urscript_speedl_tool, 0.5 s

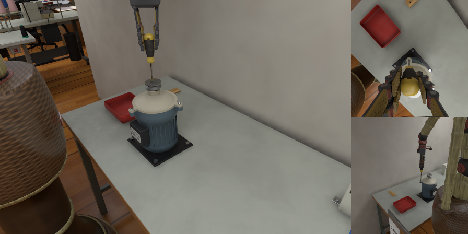R -102 253 848, -2 100 0, 100 2 -1, 31. Base. Camera 623, -3 55 83, 100 5 0

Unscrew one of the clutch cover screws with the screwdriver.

speedl(in_tool([0.007, 0.002, 0.000, -0.01, 0.00, -2.01]), a=5)
rq_move(255)
set_base([0.000, 0.000, 0.000])
